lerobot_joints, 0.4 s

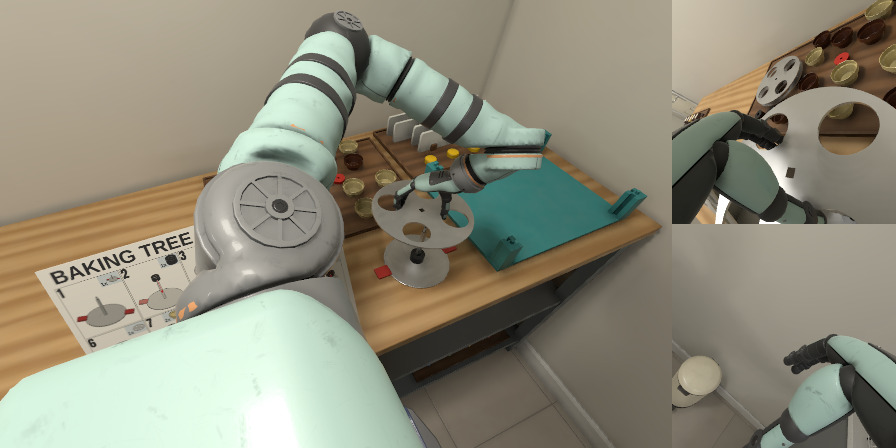R joints 5 90 26 92 -122 99 153, 402 -542 383, 0 0 -100, 100 0 0, 81, tips 13 -10 103, 18 89 104, 3 90 105. L joints 75 78 -91 106 -137 132 -47, 350 408 156, -1 2 -100, 74 -67 -3, 71, tips 13 1 105, 18 -82 105, 4 -83 105. Torso joints 364. Base. Head 67 48. Camera 36 71 612, 24 61 -75, 92 -39 -3
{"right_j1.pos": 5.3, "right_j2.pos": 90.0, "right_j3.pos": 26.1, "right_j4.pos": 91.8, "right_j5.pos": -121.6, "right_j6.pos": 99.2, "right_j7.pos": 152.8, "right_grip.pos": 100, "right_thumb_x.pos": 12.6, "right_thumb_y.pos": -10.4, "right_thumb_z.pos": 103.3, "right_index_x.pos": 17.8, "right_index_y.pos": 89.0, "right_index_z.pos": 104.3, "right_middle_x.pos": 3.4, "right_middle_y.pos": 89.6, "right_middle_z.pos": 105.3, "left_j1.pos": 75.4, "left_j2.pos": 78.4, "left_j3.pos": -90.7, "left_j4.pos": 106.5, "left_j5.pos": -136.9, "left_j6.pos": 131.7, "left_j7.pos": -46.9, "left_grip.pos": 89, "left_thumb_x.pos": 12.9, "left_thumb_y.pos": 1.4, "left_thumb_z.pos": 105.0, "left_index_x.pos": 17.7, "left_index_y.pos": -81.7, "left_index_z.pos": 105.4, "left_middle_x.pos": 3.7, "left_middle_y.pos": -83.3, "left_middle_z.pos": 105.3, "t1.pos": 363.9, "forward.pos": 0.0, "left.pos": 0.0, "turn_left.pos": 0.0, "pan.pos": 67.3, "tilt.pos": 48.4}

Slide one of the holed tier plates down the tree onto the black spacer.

{"right_j1.pos": 5.1, "right_j2.pos": 89.9, "right_j3.pos": 26.3, "right_j4.pos": 91.8, "right_j5.pos": -121.6, "right_j6.pos": 99.3, "right_j7.pos": 152.7, "right_grip.pos": 100, "right_thumb_x.pos": 12.6, "right_thumb_y.pos": -10.3, "right_thumb_z.pos": 103.3, "right_index_x.pos": 17.8, "right_index_y.pos": 89.0, "right_index_z.pos": 104.3, "right_middle_x.pos": 3.4, "right_middle_y.pos": 89.6, "right_middle_z.pos": 105.3, "left_j1.pos": 74.1, "left_j2.pos": 75.3, "left_j3.pos": -90.3, "left_j4.pos": 106.4, "left_j5.pos": -137.4, "left_j6.pos": 129.8, "left_j7.pos": -45.3, "left_grip.pos": 71, "left_thumb_x.pos": 12.9, "left_thumb_y.pos": -14.8, "left_thumb_z.pos": 105.5, "left_index_x.pos": 17.9, "left_index_y.pos": -72.2, "left_index_z.pos": 106.6, "left_middle_x.pos": 3.8, "left_middle_y.pos": -78.7, "left_middle_z.pos": 105.9, "t1.pos": 363.9, "forward.pos": 0.0, "left.pos": 0.0, "turn_left.pos": 0.0, "pan.pos": 67.3, "tilt.pos": 48.4}
